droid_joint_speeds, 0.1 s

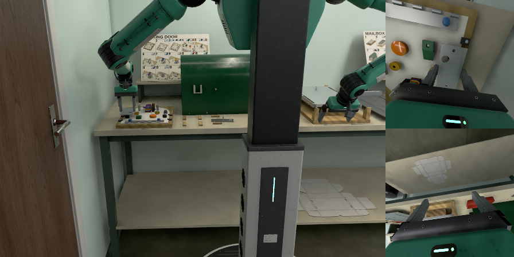R joints -17 75 -70 131 -40 -59 108, 200 -342 94, 59 0 -81, 0 100 0, 110. L joints 23 51 -31 65 58 -74 -1, 542 583 58, -1 0 -100, 0 100 0, 57. Torso joints 900. Base. Camera -1178 272 532, 95 -1 -32, -2 -100 -1

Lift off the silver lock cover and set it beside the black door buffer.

[0.00, 0.00, 0.00, 0.00, 0.00, 0.00, 0.00, 0.00, 0.02, -0.03, -0.01, -0.06, -0.01, 0.02, -0.03, 0.59, 0.000, 0.000, 0.000, 0.00]
